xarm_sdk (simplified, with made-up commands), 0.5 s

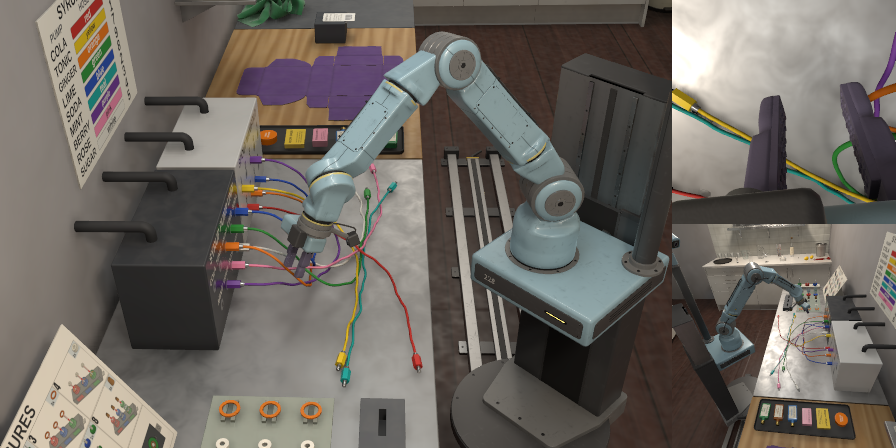R 619 -194 142, 42 -7 -90, -16 -99 0, 31. Base. Camera 1356 788 1128, -53 -62 -58, -74 67 -3
arm.set_servo_cartesian([618.9, -194.2, 142.0, 179.7, -25.2, -8.8])
arm.set_gripper_position(368)
base.move(0.0, 0.0, 0.0)

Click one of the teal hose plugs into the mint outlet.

arm.set_servo_cartesian([614.9, -122.1, 115.7, 179.7, -25.2, 13.5])
base.move(-0.1, -0.1, 0.0)
